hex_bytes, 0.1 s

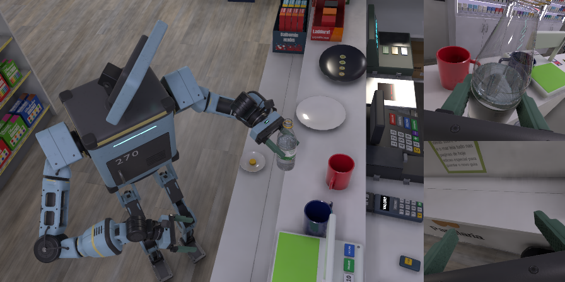R -211 1311 707, 84 53 13, 14 1 -99, 110. L 145 991 823, 64 31 -71, -74 0 -67, 56. Camera 1469, -8 75 66, 99 10 0

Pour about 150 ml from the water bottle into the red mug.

8008008008008008000057EF80180E7DD7A578E870
